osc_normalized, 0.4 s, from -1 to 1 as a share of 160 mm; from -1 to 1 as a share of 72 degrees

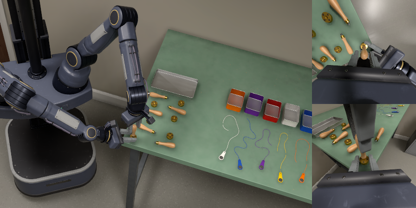R 441 338 18, -2 88 -47, 100 2 0, 29. L 440 344 86, 0 0 -100, 38 -93 0, 33. Camera 1443 -24 1693, -55 25 -80, 30 95 9

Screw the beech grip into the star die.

[0.000, 0.000, 0.000, 0.000, 0.000, 0.000, 1.00, -0.002, -0.002, -0.002, -0.002, 0.002, 0.326, 0.39]
